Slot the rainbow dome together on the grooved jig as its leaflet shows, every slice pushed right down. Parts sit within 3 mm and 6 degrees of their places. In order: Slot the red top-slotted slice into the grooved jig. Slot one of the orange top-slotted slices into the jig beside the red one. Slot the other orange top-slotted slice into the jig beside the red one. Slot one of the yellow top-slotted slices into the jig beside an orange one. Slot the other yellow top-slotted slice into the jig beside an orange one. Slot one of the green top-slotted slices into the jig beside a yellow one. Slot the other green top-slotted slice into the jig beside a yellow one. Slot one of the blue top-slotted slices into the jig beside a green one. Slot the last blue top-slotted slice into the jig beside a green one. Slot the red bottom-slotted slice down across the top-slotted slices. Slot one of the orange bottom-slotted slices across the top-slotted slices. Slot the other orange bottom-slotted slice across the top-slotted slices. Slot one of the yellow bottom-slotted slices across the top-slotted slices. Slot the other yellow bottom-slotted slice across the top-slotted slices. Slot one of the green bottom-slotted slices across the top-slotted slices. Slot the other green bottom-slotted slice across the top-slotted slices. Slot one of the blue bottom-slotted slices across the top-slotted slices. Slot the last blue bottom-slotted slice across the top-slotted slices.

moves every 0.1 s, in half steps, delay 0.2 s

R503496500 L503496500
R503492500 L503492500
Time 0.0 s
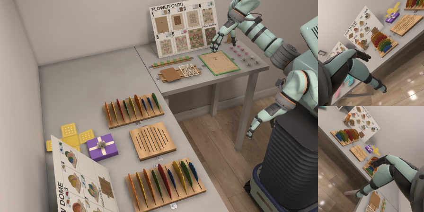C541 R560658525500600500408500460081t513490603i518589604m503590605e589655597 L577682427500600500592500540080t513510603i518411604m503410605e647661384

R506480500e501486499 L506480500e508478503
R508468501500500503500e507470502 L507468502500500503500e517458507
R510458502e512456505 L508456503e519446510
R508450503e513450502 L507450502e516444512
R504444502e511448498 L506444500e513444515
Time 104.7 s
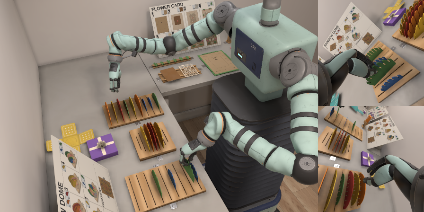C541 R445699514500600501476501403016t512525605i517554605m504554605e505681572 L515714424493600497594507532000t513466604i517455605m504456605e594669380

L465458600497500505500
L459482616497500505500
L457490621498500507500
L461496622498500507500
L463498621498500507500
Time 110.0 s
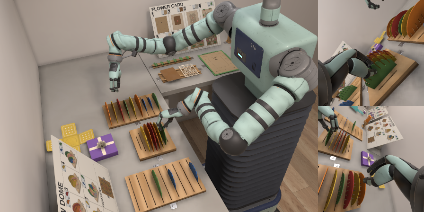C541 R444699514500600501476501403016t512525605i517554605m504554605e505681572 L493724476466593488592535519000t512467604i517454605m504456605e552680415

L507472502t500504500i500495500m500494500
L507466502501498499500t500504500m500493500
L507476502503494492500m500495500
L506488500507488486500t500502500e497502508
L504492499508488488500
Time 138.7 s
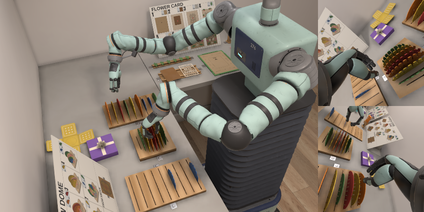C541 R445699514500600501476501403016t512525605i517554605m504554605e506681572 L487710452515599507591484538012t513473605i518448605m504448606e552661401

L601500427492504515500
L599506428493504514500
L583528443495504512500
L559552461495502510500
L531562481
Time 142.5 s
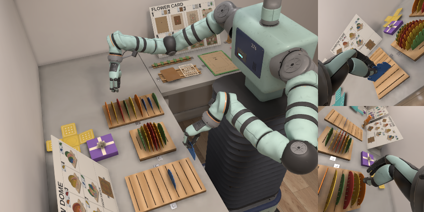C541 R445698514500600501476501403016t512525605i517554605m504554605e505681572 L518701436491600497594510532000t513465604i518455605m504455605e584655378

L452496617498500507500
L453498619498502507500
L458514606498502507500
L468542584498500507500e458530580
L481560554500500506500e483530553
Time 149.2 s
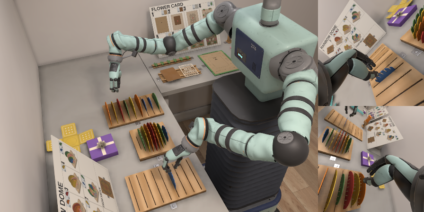C541 R445699514500600501476501403016t512525605i517554605m504554605e505681572 L501720419492600498594508533013t512474605i518448606m504448605e577649380

L504514502
hold
hold
hold
hold
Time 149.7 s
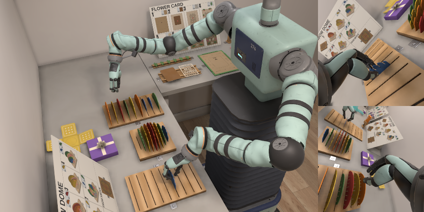C541 R445699514500600501476501403016t512525605i517554605m504554605e505681572 L501728419493600498594507533013t512474605i518448606m504448605e576655381

hold
L500496503
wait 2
L501498501
hold
Lt501497500i500504500m500503500
Lt501494500i500506500m500505500
Li500507500m500506500
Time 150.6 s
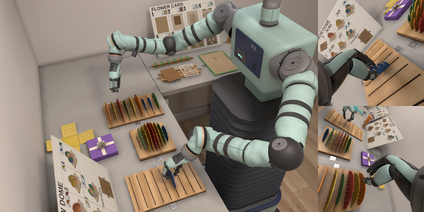C541 R445699514500600501476501403016t512525605i517554605m504554605e505681572 L501729419493600498594507533013t512474605i518448606m504448605e576655381

Lt500495500i500507500m500506500
L501494501t500495500m500506500
L501484501t500495500i500504499
L501468501t500496498i499504498m500501498
L501446501t501491496i499506497m500502497
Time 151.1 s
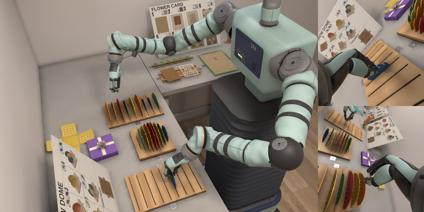C541 R445699514500600501476501403016t512525605i517554605m504554605e505681572 L501728419493600498594507533000t513468605i518456606m504456606e576655381

L501426501m500502498e503454492
L495408510t501491497i500506498m500503499e496444496
L484400522e483446505
L464424550500500497500e449468524
L443456577502500496500e416490544
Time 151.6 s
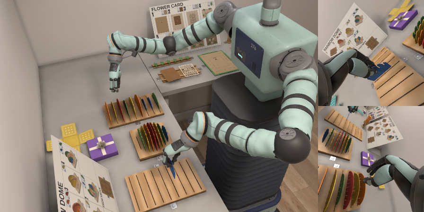C541 R445698514500600501476501403016t512525605i517554605m504554605e505681572 L500709420493600498594508533000t513467604i518457605m503456605e577645379

L432480589e406506559
L428490593500500497500e408512571
L429494595500500497500e413514580
L433498594501500499500e421514586
L433502591501502499500e431516591
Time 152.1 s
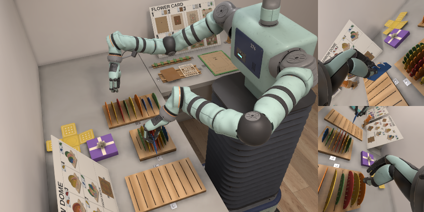C541 R444699514500600501476501403016t512525605i517554605m504554605e505681572 L482701442496600498594504533000t513467604i519457606m503456605e556642392

L435508587e440520595
L450534568501500501500e458532580
L469558543501500501500
L486564520
L498558504
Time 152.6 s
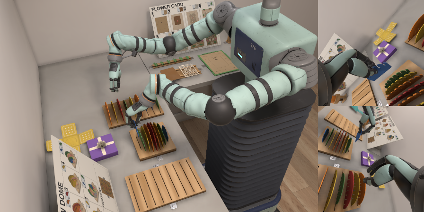C541 R444699514500600501476501403016t512525605i517554605m504554605e505681572 L465707465499600499595501533000t513467604i519457606m503456605e538646416

L504544499
L504526496
L504512499
hold
hold
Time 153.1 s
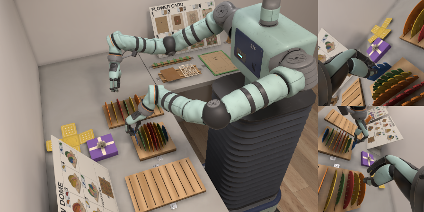C541 R444699514500600501476501403016t512525605i517554605m504554605e505681572 L464719466499600499595501532000t513467604i519457606m503456605e537655421

hold
hold
hold
L503496497
L504496496
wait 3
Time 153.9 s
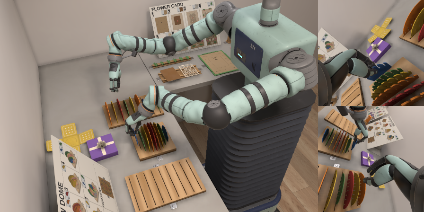C541 R444699514500600501476501403016t512525605i517554605m504554605e505681572 L464720466498600499595502532000t513467604i519457606m503456605e537656421

L503500500499498496500
L504506502498496491500
L504508502498496489500
L504508502497496487500
L504510502498498491500
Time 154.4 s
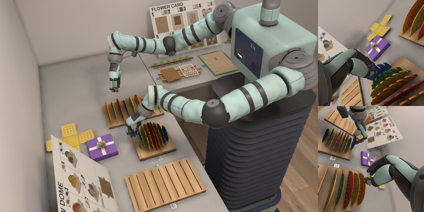C541 R444699514500600501476501403016t512525605i517554605m504554605e505681572 L465721466503600498594498534000t513467604i519457606m503456605e537656423

L504510499499498496500
L504506499
hold
hold
hold
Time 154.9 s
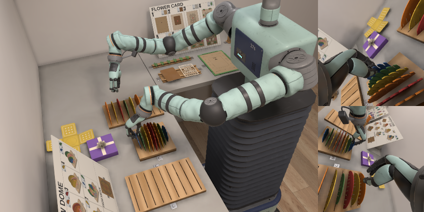C541 R444699514500600501476501403016t512525605i517554605m504554605e505681572 L465724466509600497593492536000t513467604i519457606m503456605e536657426

L504498499
L504502499500502503500
L503506500
L503506500
L503504500500500497500
L504502502503498492500
L504500502508498488500
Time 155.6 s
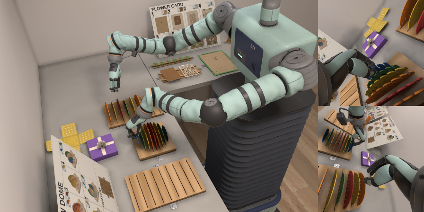C541 R444699514500600501476501403016t512525605i517554605m504554605e505681572 L465726467508600497593494535000t513467604i519457606m503456605e536658426

L504502502510500484500
L504502499511500482500
L504502496511498482500
L503504495511498485500
L503504497511498488500
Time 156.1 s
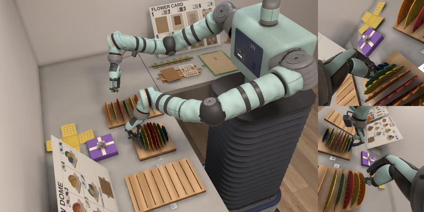C541 R444699514500600501476501403016t512525605i517554605m504554605e505681572 L466727467521598504591479535000t513467605i519457606m503456605e536659429

L503502497508498491500
L504500499t502490497
L504500499
hold
hold
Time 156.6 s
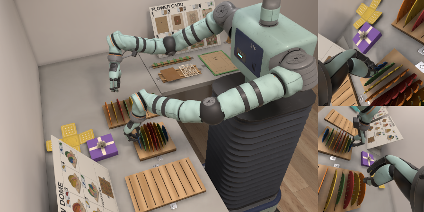C541 R445699514500600501476501403016t512525605i517554605m504554605e505681572 L466728467531594512588467535000t513468605i518457605m503456605e535660431

Rt500499500i500501501
Rt500492501i500510502m500494497
Rt500479502i498523502m501485481
Rt500470499i496529498m501484467
Rt501473497i496523496m502491465
Rm501497480
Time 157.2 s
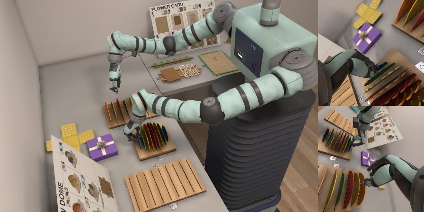C541 R444699514500600501476501403027t512516606i517566608m503545598e505681572 L466728467531594512588467535000t513468605i518457605m503456605e535660431

Rt500492498i499507498
Rm500500496
Rm500501497
R503496500500502500500t500505501i500493501 Lt501494498i499503499m500501499
R503498500500506500500t500511501i500488501 L504498499t500501500i500501500m500501500
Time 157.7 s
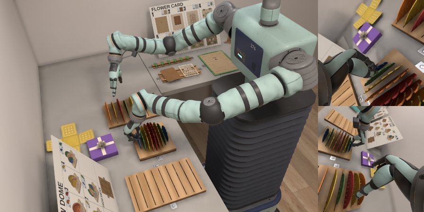C541 R444699514500600501476501403059t513490603i513587604m505536564e505681572 L466728467531594512588467535000t513468605i518457605m503456605e535660431

R503500500499508501500t500512501i500489501 Li500499500m500499500
R501500501499510501500t500512500i500489500 L501496499t500501500i500498500m500498500
R501502501499514501500t500511500i500488500 L500490497t500501500i500497500m500497500
R501502501499520501500t500512500i500490500 L500482497t500502500i500497500m500496500
R503504503499522501500t500511500i500489500 L497474497t500505499i500493499m500494500
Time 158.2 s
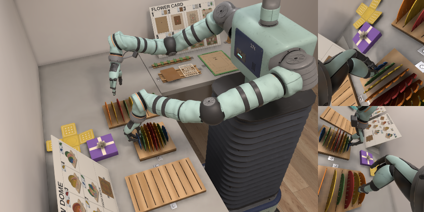C541 R444699514500600500471500404040t513503605i513574606m505537562e506682573 L466728467531594512588467535002t513470605i518456606m503455605e535660431

R503504503500524503500t500509500i500488500 L497464497t500503499e494478502
R503506503500528503500t500508500i500488500 L504450489i500495500e497468487
R502506506497530503500t500510500i500494500 L513432478500502500500
R501506504497530503500t500501499i500496499 L531432457500508503500
R503506503499528501500t500505499i501492498m500500499 L554444431499518511500m500499500
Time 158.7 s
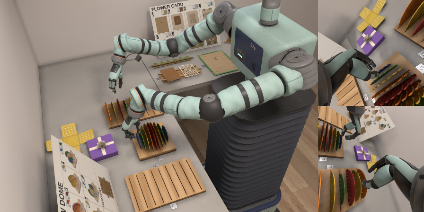C541 R444701515498600499450498414016t513518605i513556606m505537562e510686575 L465720465531595512588467535012t513474604i518449605m503449605e535655428

R503506503499528501500t500504500i500499500m499500500 L571458414500526516500
R503506503498530504500t500503500 L577466406499530517500
R503506503498530504500t500499500i500502500m500500501 L577472406499530517500
R501506504497530503500t500502500i500501500 L577474408499532517500
R500508506499530501500t500502500 L572476412498530515500
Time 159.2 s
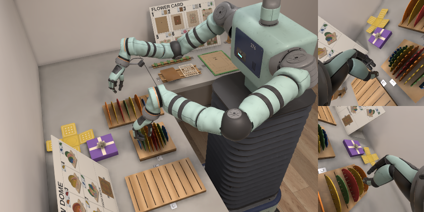C541 R444704517496600498427495432006t513525604i513551605m505537562e514690576 L479706447520598506596479518013t513474604i518448605m503448605e549648399

R501508507499528501500 L567480419499528514500
R501508507498528504500i499501500e512518484 L558482430501524513500
R501506504498530504500 L546484443499520511500
R501508504499528501500 L535488458498514507500
R500514506499524501500 L525490470500510506500
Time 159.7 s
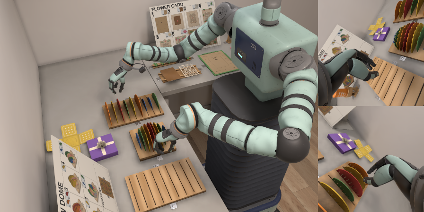C541 R443707518493600497411492455005t513527604i513551605m505537563e518695574 L498701424505600501600495492013t513474604i518448605m503448605e579644378

R500522506499522501500 L514492485500506503500
R501530504500518503500 L506496495
R501536504500512503500 L503498500500500500500
R501534501500506500500
R501528501500502500500
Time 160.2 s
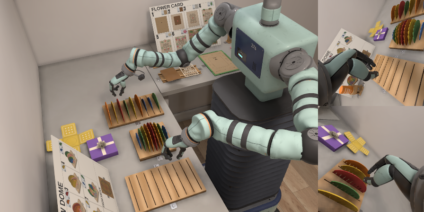C541 R443713519491600497403490477005t513527604i513552605m505537563e522699571 L503699416500600500599500483013t513474604i518448605m503448605e589641375

R503522503 L501496501
R503516503
R501510501
R501506501
hold
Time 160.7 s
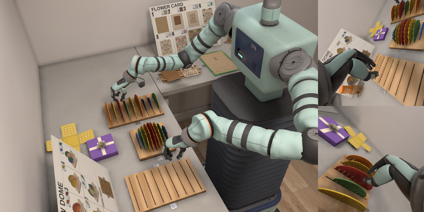C541 R443721519490600498403490479005t513527604i513552605m505537563e524701571 L503699416500600500599500483013t513474604i518448605m503448605e589641375

hold
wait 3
R501498504 L501498504
hold
R500496503
hold
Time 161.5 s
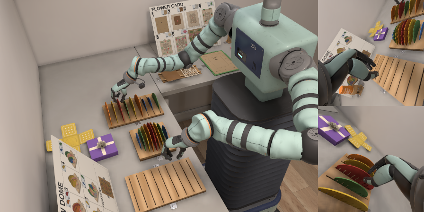C541 R443722519490599498403490479005t513527604i513552605m505537563e524701572 L503699417500600500599500483013t513474604i518448605m503448605e589641375

hold
Rt499502500i500498500
Rt499504500i500496500
Rt500504500
Rt500504500i500496500
Rt500504500i500496500
